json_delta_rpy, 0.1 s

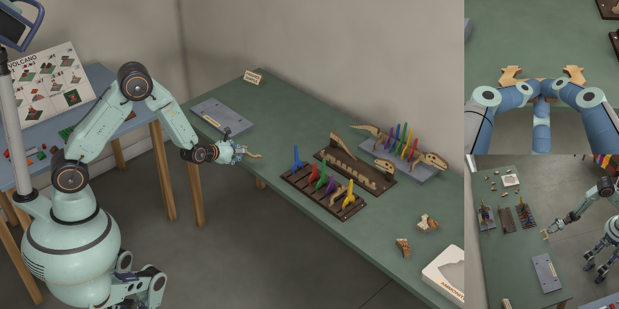R 512 -308 54, 85 -23 -47, -44 -79 -42, 2, tips 0 -9 146, 6 2 146, -11 6 147. Base. Camera -700 -1202 1282, 61 47 -64, 58 -81 -5

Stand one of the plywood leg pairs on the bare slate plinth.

{"arm": {"position": {"x": 0.0, "y": -0.2, "z": 4.0}, "rotation": {"roll": -2.8, "pitch": 2.6, "yaw": 0.8}, "grip": 0.00}}
